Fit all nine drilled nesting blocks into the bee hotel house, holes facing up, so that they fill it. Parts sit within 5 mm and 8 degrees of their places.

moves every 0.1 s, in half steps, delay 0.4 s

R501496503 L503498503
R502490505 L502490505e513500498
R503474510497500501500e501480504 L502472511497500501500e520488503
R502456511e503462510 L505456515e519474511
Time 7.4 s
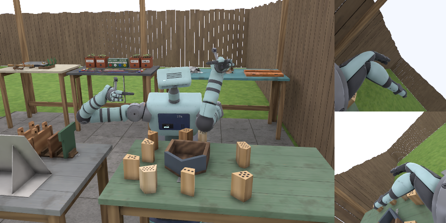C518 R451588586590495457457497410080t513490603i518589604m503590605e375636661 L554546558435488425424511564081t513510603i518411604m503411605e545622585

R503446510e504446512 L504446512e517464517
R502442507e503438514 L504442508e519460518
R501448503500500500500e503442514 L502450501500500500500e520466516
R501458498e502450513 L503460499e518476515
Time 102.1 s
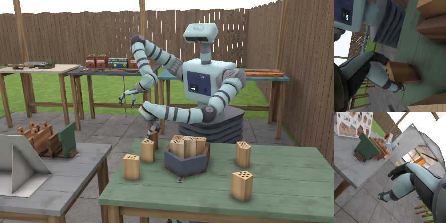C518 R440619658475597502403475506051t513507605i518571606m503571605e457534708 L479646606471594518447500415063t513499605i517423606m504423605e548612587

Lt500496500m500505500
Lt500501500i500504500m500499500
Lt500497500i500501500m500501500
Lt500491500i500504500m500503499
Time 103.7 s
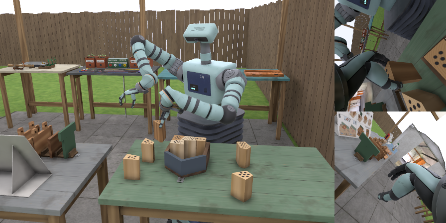C518 R440619657475597502403475506051t513507605i518571606m503571605e457534709 L494623591466594500499499400051t513493605i518430605m504430605e569608573

L575496427500418500500e607488511
L574502429501418498500e598480516
L569512431501422498500
L563516438498430499500
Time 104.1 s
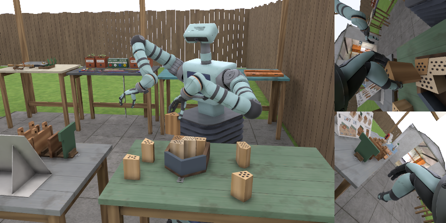C518 R440619657475597502403475506051t513507605i518571606m503571605e457534709 L511610574472594480559500419051t513493605i518430605m504430605e596600567

L545514457498450499500
L523508476500472500500
L510504491
L502500501499498497500
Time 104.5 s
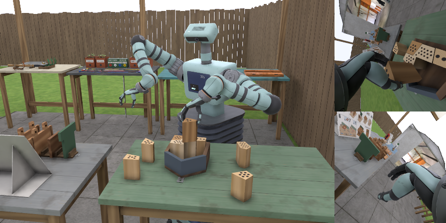C518 R440619657475597502403475506051t513507605i518571606m503571605e457534708 L527612557489594469595500467051t513493605i518430605m504430605e619596570

L501496504
hold
hold
hold
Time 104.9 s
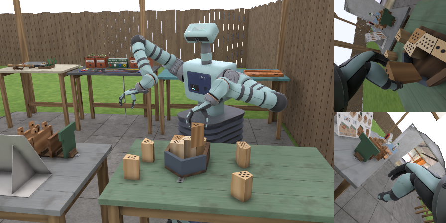C518 R440619657475597502403475506051t513507605i518571606m503571605e456534708 L532615552495594467599500486051t513493605i518430605m504430605e626594573

hold
L498496506
hold
L501496504
hold
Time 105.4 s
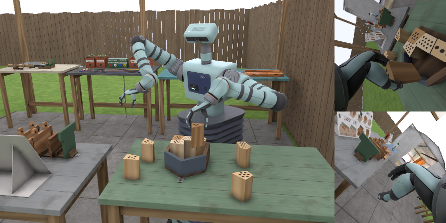C518 R440619657475597502404474506051t513507605i518571606m503571605e457534708 L532614552496594467599500486051t513493605i518430605m504430605e626593573

hold
L501502504497500501500
L499510504
L498524506496500501500
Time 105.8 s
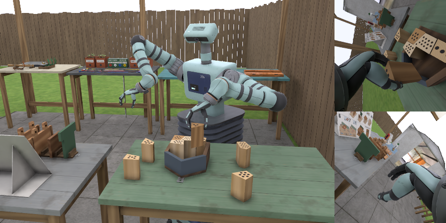C518 R440619657475597502403475506051t513507605i518571606m503571605e457534708 L532615552496594467599500486051t513493605i518430605m504430605e626593573

L498540506494502500500e500536506
L498552506e499548510
L499558504497500501500
L501560503
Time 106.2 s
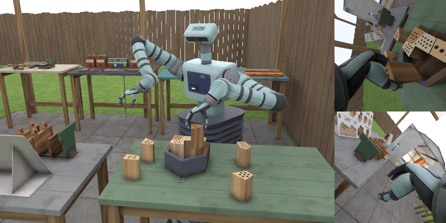C518 R440619657475597502403474506051t513507605i518571606m503571605e457534708 L532617553495594466599500486051t513493605i518430605m504430605e626594573

L503560503
L501554503
L501546503
L501530503
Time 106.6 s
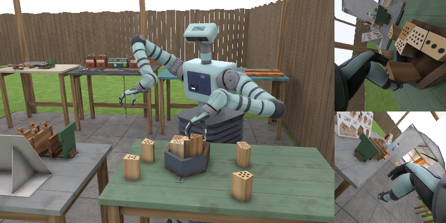C518 R440619657475597502403475506051t513507605i518571606m503571605e457534708 L531630553494593463599500485051t513493605i518430605m504430605e626603575

L501512503
L501502503
hold
hold
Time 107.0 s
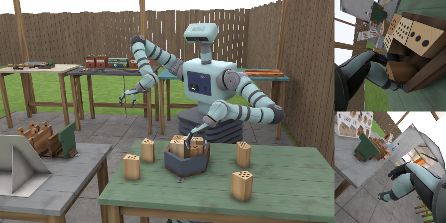C518 R440619657475597502403475506051t513507605i518571606m503571605e457534708 L532642553494593463599500485051t513493605i518430605m504430605e627611579

hold
L501500503498500499500t500493500i500504500m500503500
Lt500499500i500500501m500501500
L501498503t500501500i500499500m500499500
L499494502502500501500t500502500i500499500m500498500
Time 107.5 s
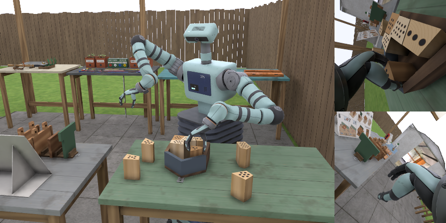C518 R440619657475597502403475506051t513507605i518571606m503571605e457534708 L532643553494593463599500485051t512493605i518430605m504430605e627612579

L501484503t500502500i500498500m500498500
L503470503502500501500t500503500i500497500m500497500
L507436511506496502500t500504500i500495500m500495500e502468488
L512400519511492506500t500502500e510446484
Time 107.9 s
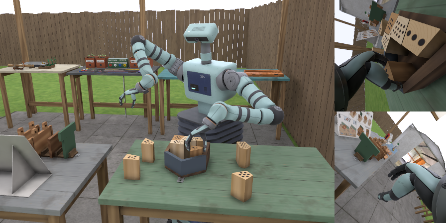C518 R440619657475597502403475506051t513507605i518571606m503571605e457534708 L532643553495593462599500485054t512495605i518428605m503428605e627612579

L517382525516490510500i500498500e517430487
L521378529521490512500e524424494
L523384532523490513500e525430501
L523400532522490514500e525452507
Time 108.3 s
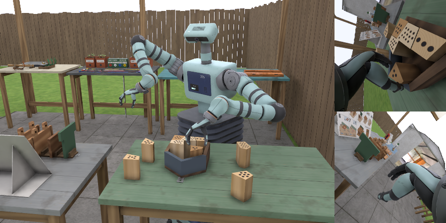C518 R440619657475597502404474506051t513507605i518571606m503571605e457534708 L533633554494594466599502487061t512498605i518424605m503424605e628608578

L525432532522490514500e525482513
L524466534522490514500
L523488532520490516500
L520502528516492514500
